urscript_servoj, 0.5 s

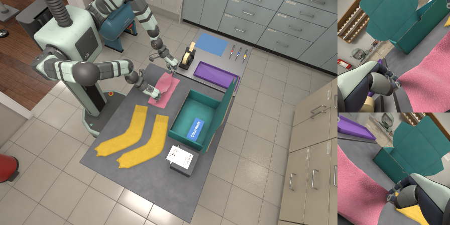R joints 117 11 52 110 55 33 12, 544 -51 69, 20 9 -97, 98 -9 20, 0, tips 13 34 103, 14 46 104, 6 38 53, -9 36 47. L joints 134 -3 -4 113 -15 27 -3, 562 164 67, 19 -13 -97, -98 9 -20, 0, tips 13 -35 102, 14 -48 104, 5 -37 53, -8 -36 47. Torso joints 714. Base. Camera 748 -533 929, -11 43 -89, 94 35 5
servoj([2.0463, 0.1974, 0.9161, 1.9120, 0.9560, 0.5822, 0.2070]) # right
rq_move(255) # right
set_thumb([0.013, 0.034, 0.103]) # right
set_index([0.014, 0.046, 0.104]) # right
set_middle([0.006, 0.038, 0.053]) # right
set_ring([-0.009, 0.036, 0.047]) # right
servoj([2.3451, -0.0541, -0.0769, 1.9782, -0.2570, 0.4725, -0.0561]) # left
rq_move(255) # left
set_thumb([0.013, -0.035, 0.102]) # left
set_index([0.014, -0.048, 0.104]) # left
set_middle([0.005, -0.037, 0.053]) # left
set_ring([-0.008, -0.036, 0.047]) # left
set_torso([0.714])
set_base([0.000, 0.000, 0.0000])

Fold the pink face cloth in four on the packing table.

servoj([1.9439, 0.1993, 0.8729, 1.7592, 0.8260, 0.4747, 0.0666]) # right
set_thumb([0.014, 0.037, 0.102]) # right
set_index([0.015, 0.041, 0.102]) # right
servoj([2.2054, -0.0597, -0.0674, 1.8068, -0.2192, 0.3216, -0.0149]) # left
set_thumb([0.013, -0.037, 0.102]) # left
set_index([0.014, -0.045, 0.103]) # left
set_base([0.000, 0.000, 0.0002])
